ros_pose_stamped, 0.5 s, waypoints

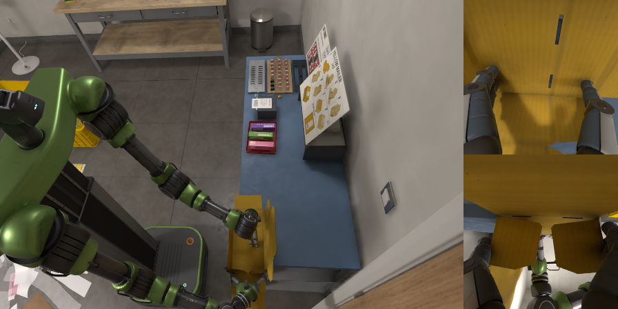R 568 -150 834, 5 84 -54, -99 -2 -12, 126, tips 0 -87 138, 12 93 134, -12 99 131. L 589 31 817, 12 -2 -99, 2 100 -1, 126, tips 0 76 145, 12 -73 147, -12 -75 146. Base. Camera 620 -424 2155, -10 54 -83, 100 4 -9
right_pose: {position: {x: 0.5677, y: -0.1502, z: 0.8341}, orientation: {x: -0.647, y: 0.592, z: 0.304, w: 0.371}}
right_gripper: {position: 0.1261}
right_thumb: {thumb_x: 0.0000, thumb_y: -0.0866, thumb_z: 0.1384}
right_index: {index_x: 0.0115, index_y: 0.0932, index_z: 0.1342}
right_middle: {middle_x: -0.0115, middle_y: 0.0990, middle_z: 0.1314}
left_pose: {position: {x: 0.5890, y: 0.0312, z: 0.8172}, orientation: {x: 0.009, y: 0.998, z: -0.007, w: 0.060}}
left_gripper: {position: 0.1261}
left_thumb: {thumb_x: 0.0000, thumb_y: 0.0755, thumb_z: 0.1452}
left_index: {index_x: 0.0115, index_y: -0.0733, index_z: 0.1466}
left_middle: {middle_x: -0.0115, middle_y: -0.0746, middle_z: 0.1461}
base: {forward: 0.0000, left: 0.0000, turn_left: 0.000}

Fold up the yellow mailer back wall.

right_pose: {position: {x: 0.5667, y: -0.1485, z: 0.8342}, orientation: {x: -0.647, y: 0.594, z: 0.307, w: 0.367}}
right_thumb: {thumb_x: 0.0000, thumb_y: -0.0811, thumb_z: 0.1412}
right_index: {index_x: 0.0115, index_y: 0.0930, index_z: 0.1342}
right_middle: {middle_x: -0.0115, middle_y: 0.0963, middle_z: 0.1335}
left_pose: {position: {x: 0.5874, y: 0.0321, z: 0.8085}, orientation: {x: 0.005, y: 0.998, z: 0.010, w: 0.062}}
left_gripper: {position: 0.1174}
left_thumb: {thumb_x: 0.0000, thumb_y: 0.0730, thumb_z: 0.1462}
left_index: {index_x: 0.0115, index_y: -0.0639, index_z: 0.1498}
left_middle: {middle_x: -0.0115, middle_y: -0.0740, middle_z: 0.1465}
base: {forward: -0.0001, left: 0.0001, turn_left: 0.000}
